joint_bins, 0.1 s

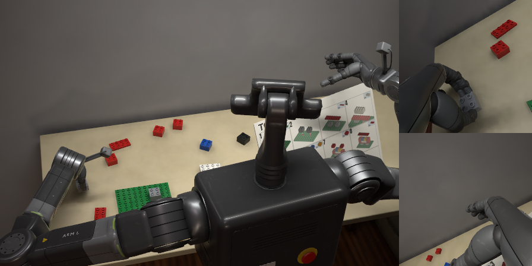R joints 14 57 48 136 81 -86 87, 370 -334 384, 51 74 -43, 82 -57 -1, 96, tips 15 -12 123, 21 106 124, 4 106 125, -13 107 122, -28 104 102. L joints 40 67 -44 107 52 -56 43, 497 341 38, 0 -12 -99, -100 -5 0, 25, tips 15 -25 124, 23 -66 125, 8 -65 125, -10 -40 61, -21 -40 56. Torso joints 250. Base. Camera -701 433 1297, 69 -26 -67, -33 -94 3

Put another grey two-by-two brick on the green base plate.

128 128 128 128 128 128 128 255 128 128 128 128 128 128 128 128 128 128 128 128 128 128 128 131 129 124 140 125 123 135 28 128 128 128 128 128 128 128 128 128 128 128 127 129 127 128 128 128 128 128
